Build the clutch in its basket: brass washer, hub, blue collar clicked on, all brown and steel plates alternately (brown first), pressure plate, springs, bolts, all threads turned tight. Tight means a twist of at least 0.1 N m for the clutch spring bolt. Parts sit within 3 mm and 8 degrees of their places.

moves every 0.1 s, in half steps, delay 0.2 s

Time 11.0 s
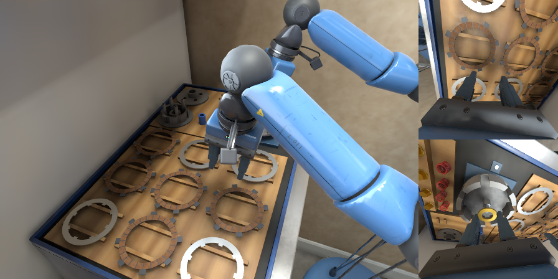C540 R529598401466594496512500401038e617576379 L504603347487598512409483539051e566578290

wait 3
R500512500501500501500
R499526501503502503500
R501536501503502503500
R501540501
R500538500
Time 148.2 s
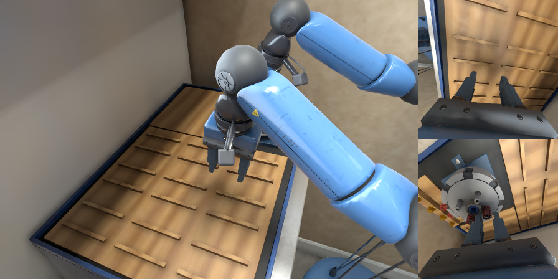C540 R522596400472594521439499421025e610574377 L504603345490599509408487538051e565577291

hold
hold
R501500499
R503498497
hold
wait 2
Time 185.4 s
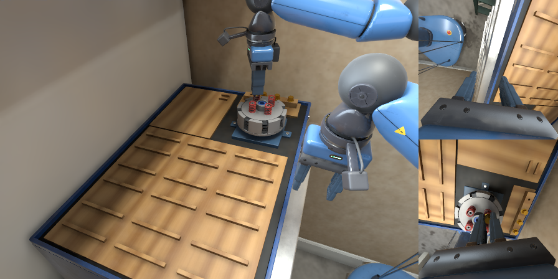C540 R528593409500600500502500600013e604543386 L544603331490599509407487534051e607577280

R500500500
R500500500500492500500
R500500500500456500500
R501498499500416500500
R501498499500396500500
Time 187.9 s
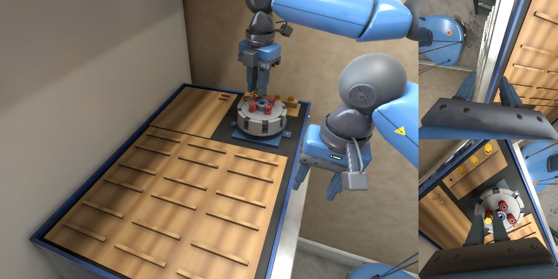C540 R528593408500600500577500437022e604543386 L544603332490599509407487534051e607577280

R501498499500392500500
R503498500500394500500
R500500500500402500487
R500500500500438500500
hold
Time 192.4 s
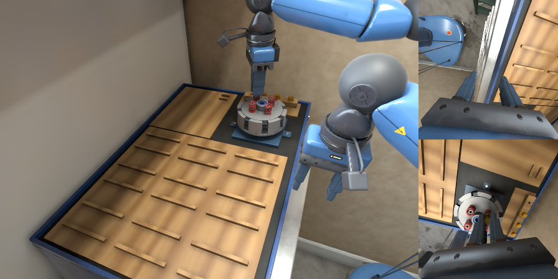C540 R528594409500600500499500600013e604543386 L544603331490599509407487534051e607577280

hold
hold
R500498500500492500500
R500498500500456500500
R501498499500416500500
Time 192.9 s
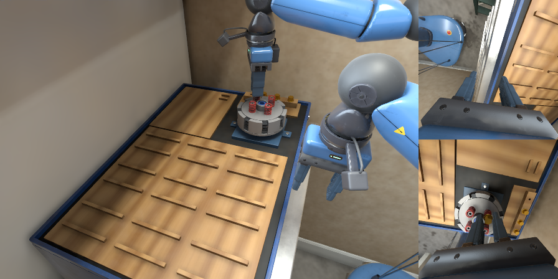C540 R528594409500600500502500600022e604543386 L544603332490599509407487534051e607577280

R501500499500398500500
R500500500500394500500
R500500500500392500500
R500500500500394500500
R501500499500394500500
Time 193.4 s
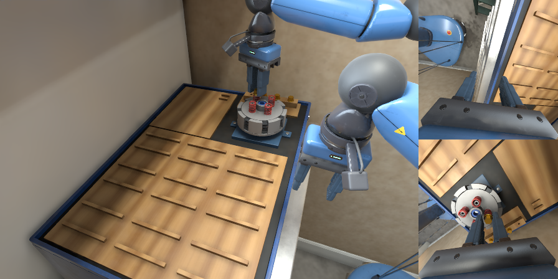C540 R528594409500600500428500569022e604543386 L544603332490599509407487534051e607577280

R500498500499394501500
R500498500500394500500
R501498501500394500500
R501500499500394500500
R500500500500394500500
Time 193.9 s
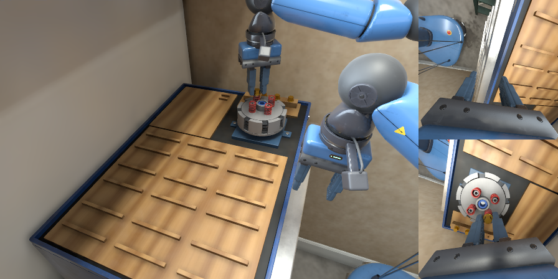C540 R528594408500600500403500476022e604543386 L544603332490599509407487534051e607577280

R500500500500394500500
R500498500500394500500
R500500500500394500500
R500500500500394500500
R501500499500394500500
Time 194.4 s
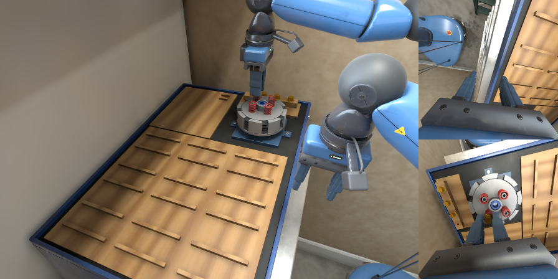C540 R528594409500600500468500405022e604543386 L544603332490599509407487534051e607577280

R501498499500392500500
R500498500500392500500
R500498500500394500500
R500500500500394500500
R500500500500394500500
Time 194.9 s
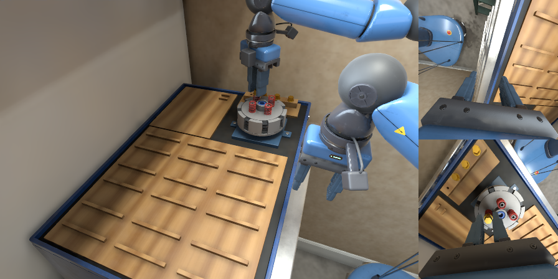C540 R528594409500600500563500423022e604543386 L544603332490599509407487534051e607577280

R500500500500394500500
R501500499500394500500
R501500499501394501500
R500498500501402501486
R500498500500438500500
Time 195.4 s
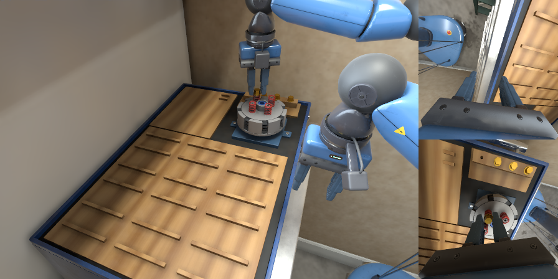C540 R528594408500600500599500512022e604543386 L544603332490599509407487534051e607577280

hold
hold
R501500501500500500500
hold
hold
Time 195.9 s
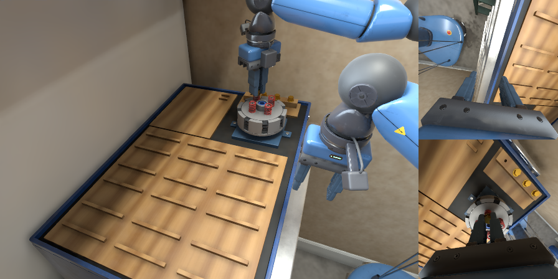C540 R528594408500600500588500548013e604543386 L544603332490599509407487534051e607577280

R500500500
R500500500500500500504
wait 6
R500500500500546500500
R500500500500590500500
R500500500500604500500
R500500500500606500500
R501500501500606500500
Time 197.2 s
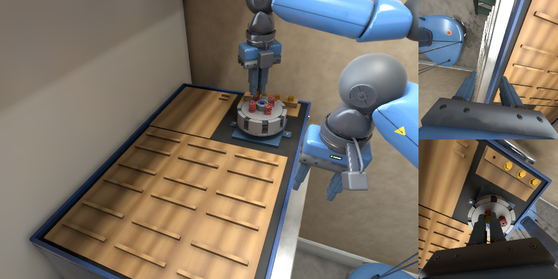C540 R528594408500600500599500516013e604543386 L544603331490599509407487534051e607577280

R501500501500606500500
R500500500500606500500
R500500500500606500500
R500500500500608500500
R500500500500608500500
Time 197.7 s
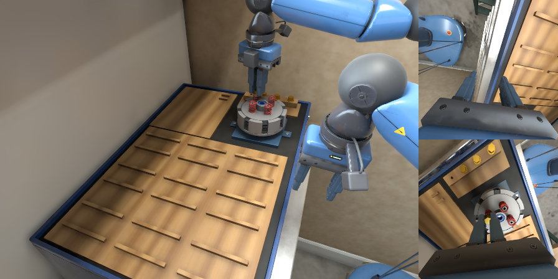C540 R528594408500600500567500426013e604543386 L544603331490599509407487534051e607577280

R500500500500606500500
R500500500500606500500
R500500500500606500500
R500500500500606500500
R500500500500606500500
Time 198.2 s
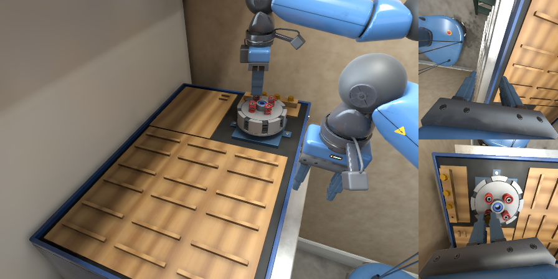C540 R528594409500600500472500404013e604543386 L544603332490599509407487534051e607577280

R500500500500606500500
R500500500500606500500
R500500500500606500500
R500500500500606500500
R500500500500606500500
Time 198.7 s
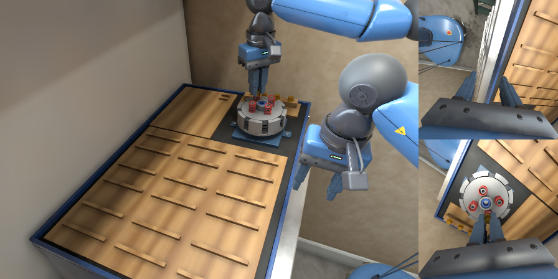C540 R528594409500600500404500472013e604543386 L544603332490599509407487534051e607577280

R500500500500606500500
R500500500500608500500
R500500500500608500500
R500500500500606500500
R500500500500606500500
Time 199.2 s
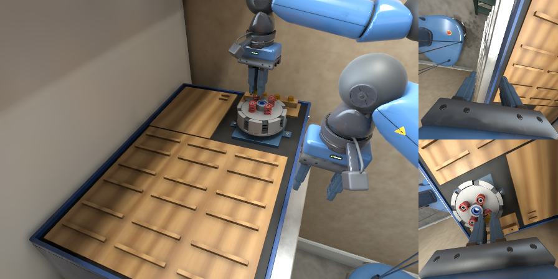C540 R528594409500600500425500566013e604543386 L544603331490599509407487534051e607577280

R500500500500600500510
R500500500500562500509
hold
hold
R500500500500500500500
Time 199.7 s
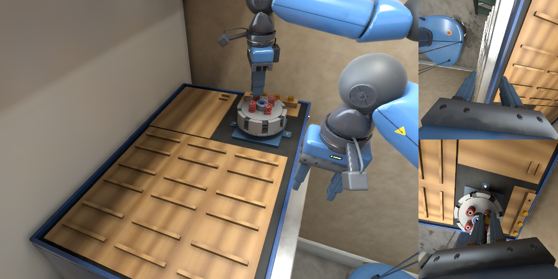C540 R528594409500600500502500600013e604543386 L544603331490599509407487534051e607577280

hold
R500498500500492500500
R501498499500456500500
R501500499500416500500
R500500500500396500500
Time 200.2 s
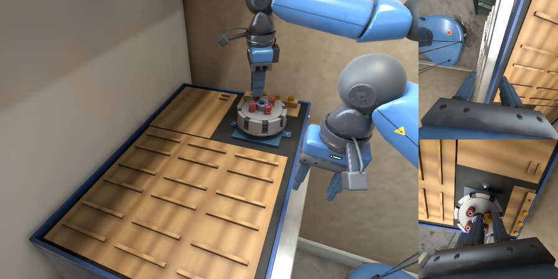C540 R528594409500600500496500600022e604543386 L544603332490599509407487534051e607577280

R500500500500394500500
R500498500500394500500
R500498500500394500500
R500498500500394500500
R501500499500394500500
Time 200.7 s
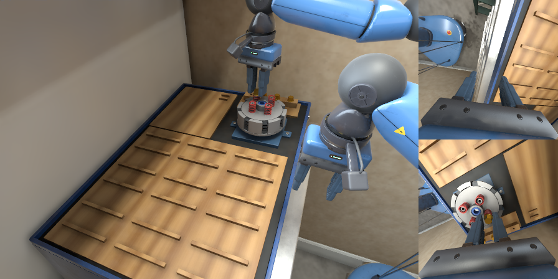C540 R528594409500600500416500554022e604543386 L544603332490599509407487534051e607577280

R501500499500394500500
R500500500500394500500
R500500500500394500500
R500500500500394500500
R500500500500394500500
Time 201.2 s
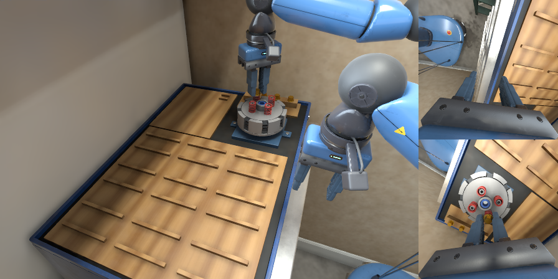C540 R528594408500600500409500458022e604543386 L544603332490599509407487534051e607577280

R501498501500394500500
R501498501500394500500
R501500499500394500500
R501500499500394500500
R500498500500394500500
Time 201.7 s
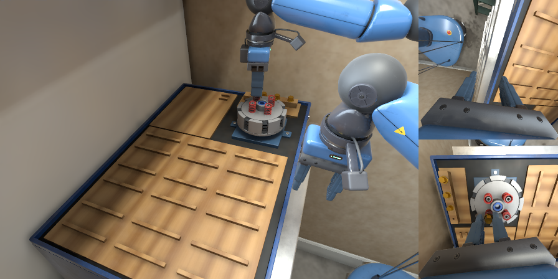C540 R528594409500600500487500401022e604543386 L544603332490599509407487534051e607577280

R500498500500394500500
R500500500501394501500
R500500500501394501500
R500500500500392500500
R500498500500394500500
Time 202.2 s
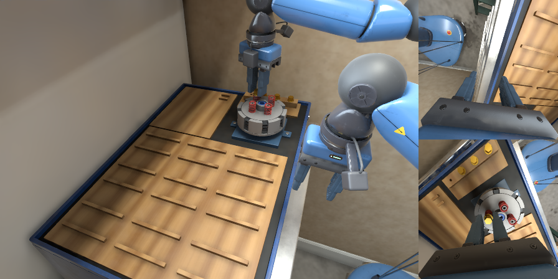C540 R528594409500600500577500436022e604543386 L544603332490599509407487534051e607577280

R500498500500394500500
R501500499500394500500
R501500499500402500486
R500500500500438500500
hold
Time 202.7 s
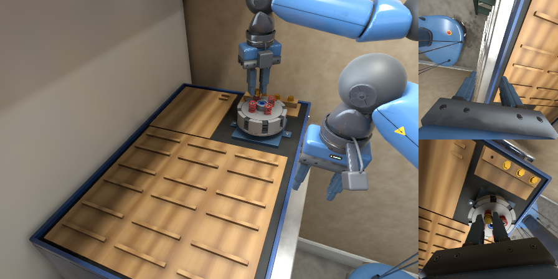C540 R528594409500600500595500531022e604543386 L544603332490599509407487534051e607577280

hold
hold
hold
hold
R501500499500500500504
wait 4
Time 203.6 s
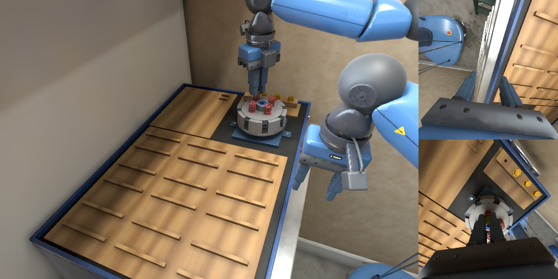C540 R528594409500600500588500547013e604543386 L544603332490599509407487534051e607577280

hold
R501500499500544500500
R501500499500588500500
R501500499500604500500
R501500499500606500500
R501500499500606500500
R500500500500608500500
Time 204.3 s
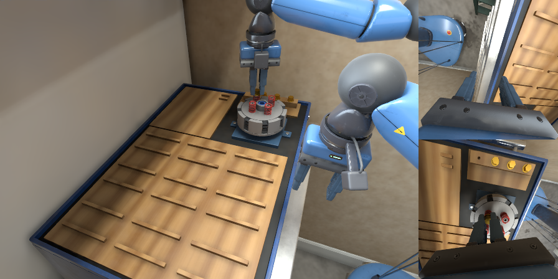C540 R528594409500600500599500487013e604543386 L544603332490599509407487534051e607577280

R500500500500606500500
R500500500501606499500
R500500500500606500500
R500500500500608500500
R500500500500606500500
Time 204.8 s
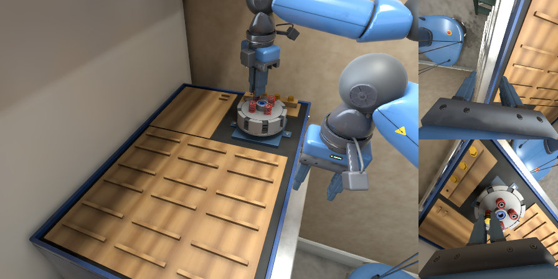C540 R528594409500600500542500409013e604543386 L544603331490599509407487534051e607577280

R500500500500606500500
R500500500500606500500
R500500500500606500500
R500500500500608500500
R500500500500608500500
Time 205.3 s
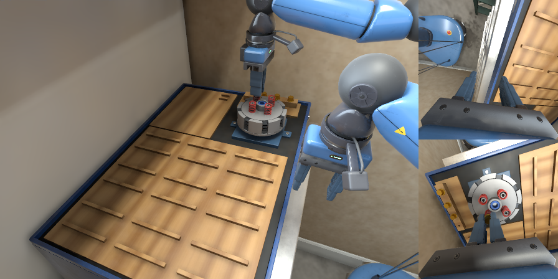C540 R528594408500600500446500416013e604543386 L544603331490599509407487534051e607577280

R500500500500606500500
R500500500500606500500
R500500500500606500500
R500500500500606500500
R500500500500606500500
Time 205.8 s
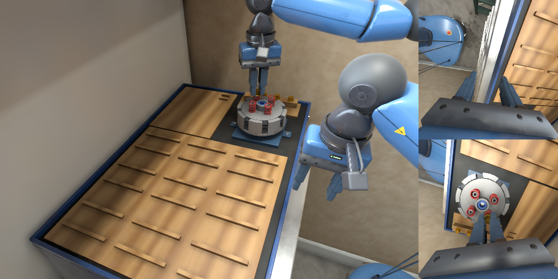C540 R528594408500600500400500502013e604543386 L544603331490599509407487534051e607577280

R500500500500606500500
R501500501500606500500
R501500501500606500500
R500500500500606500500
R500500500500600500510
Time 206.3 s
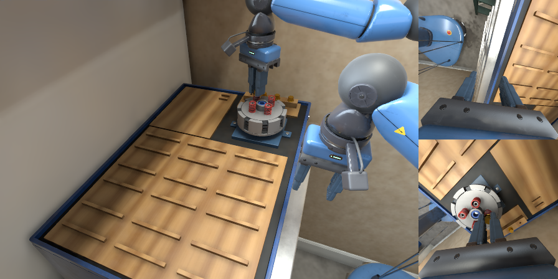C540 R528594408500600500448500585013e604543386 L544603331490599509407487534051e607577280

R501500499500562500509
hold
hold
R500498500500494500500
R500498500500456500500
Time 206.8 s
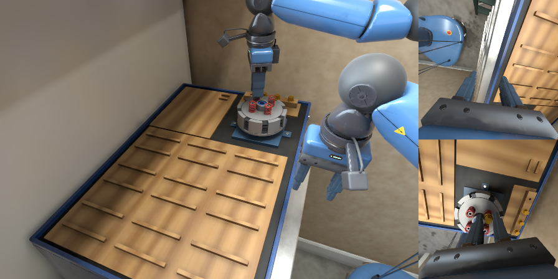C540 R528594408500600500503500600022e604543386 L544603332490599509407487534051e607578280

R500498500500414500500
R500500500500396500500
R500500500500394500500
R500500500499394501500
R500498500499394501500
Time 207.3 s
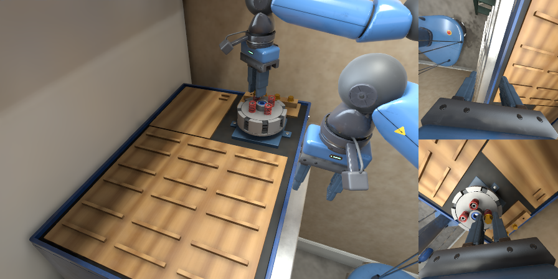C540 R528594408500600500443500582022e604543386 L544603332490599509407487534051e607577280

R501498501500394500500
R503500500500394500500
R501500499500394500500
R500500500500394500500
R500498500500394500500
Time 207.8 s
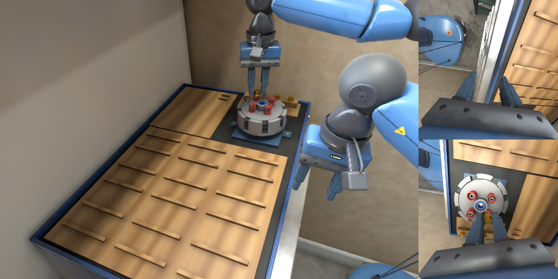C540 R528594409500600500400500496022e604543386 L544603332490599509407487534051e607577280

R500498500500394500500
R500500500500394500500
R500500500500394500500
R501500499500394500500
R501498499500394500500
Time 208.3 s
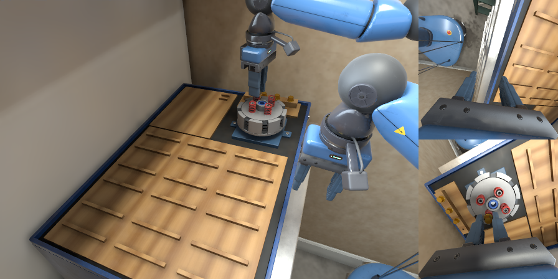C540 R528594409500600500450500414022e604543386 L544603332490599509407487534051e607577280

R500498500500394500500
R500500500500394500500
R500500500500394500500
R500500500500394500500
R500498500500394500500
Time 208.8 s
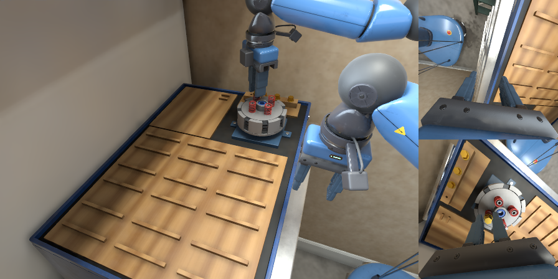C540 R528594409500600500546500411022e604543386 L544603332490599509407487534051e607577280

R500500500500394500500
R500500500500394500500
R501500499500394500500
R501498499499394501500
R500498500499400501478
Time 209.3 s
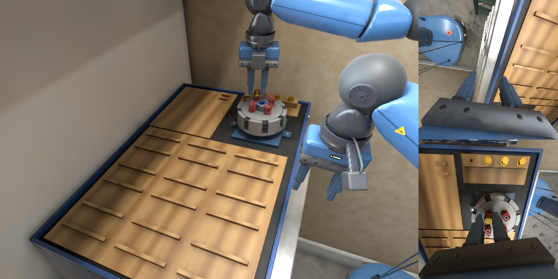C540 R528594409500600500600500491022e604543386 L544603332490599509407487534051e607577280

R500500500500438500500
R500500500500478500500
hold
hold
hold
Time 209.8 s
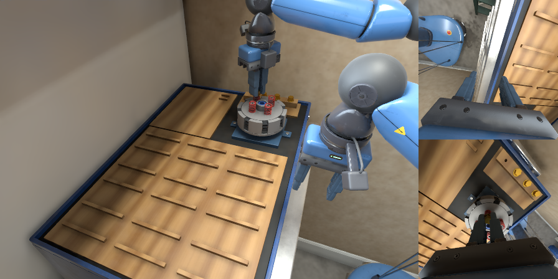C540 R528594408500600500588500548013e604543386 L544603332490599509407487534051e607577280

R500498500501546501500
R500498500501592501500
R500498500500608500500
R500498500500606500500
R500498500500608500500
R500498500500608500500
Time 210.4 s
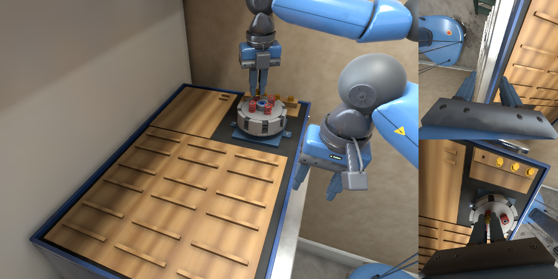C540 R528594408500600500600500495013e604543386 L544603332490599509407487534051e607577280

R500498500500608500500
R500498500500608500500
R500498500500608500500
R500498500500608500500
R500498500500608500500
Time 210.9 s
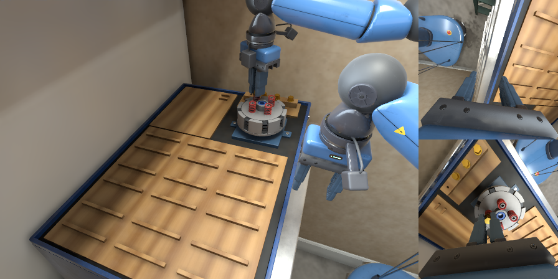C540 R528594409500600500548500412013e604543386 L544603332490599509407487534051e607577280

R501498499500608500500
R501498499500608500500
R501498499500608500500
R501498499500608500500
R500498500500608500500
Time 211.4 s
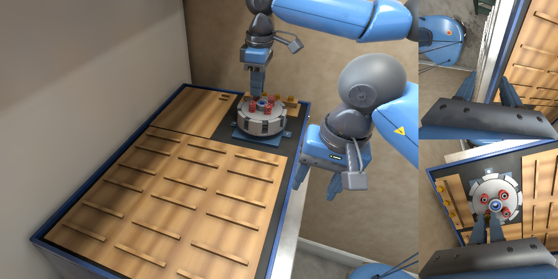C540 R528594409500600500450500413013e604543385 L544603332490599509407487534051e607577280

R500498500500608500500
R500498500500608500500
R500498500500608500500
R500498500500604500500
R501498499500584500500
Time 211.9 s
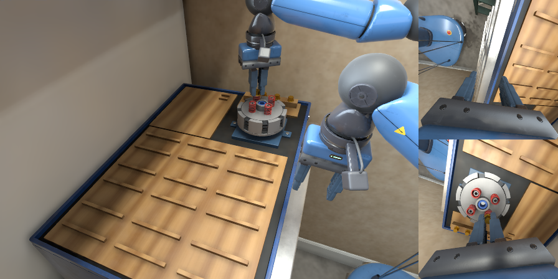C540 R528594409500600500400500497013e604543386 L544603332490599509407487534051e607577280

R500498500500562500500
R500498500500552500500
R500498500500552500500
R500498500500552500500
R500498500500548500500
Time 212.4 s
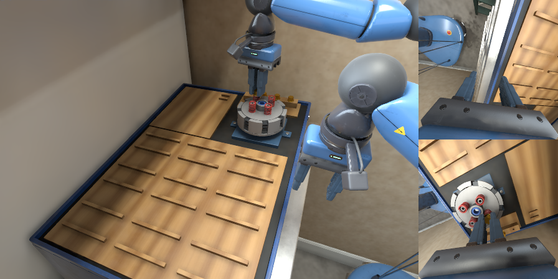C540 R528594409500600500423500564013e604543386 L544603332490599509407487534051e607577280

R499498501501532501500
hold
hold
hold
hold
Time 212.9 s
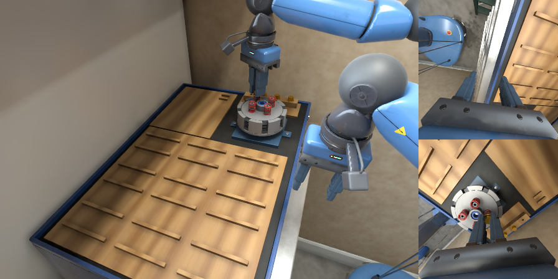C540 R528594408500600500448500585014e604543386 L544603331490599509407487534051e607577280

R499498501500502500512
hold
hold
hold
hold
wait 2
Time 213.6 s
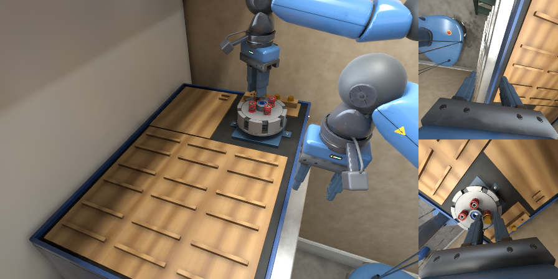C540 R528594409500600500449500586026e604543386 L544603332490599509407487534051e607577280

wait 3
R500492500
R501484501500496500500
R501478504500488500500
R504480510500476500500
R509490522500454500500
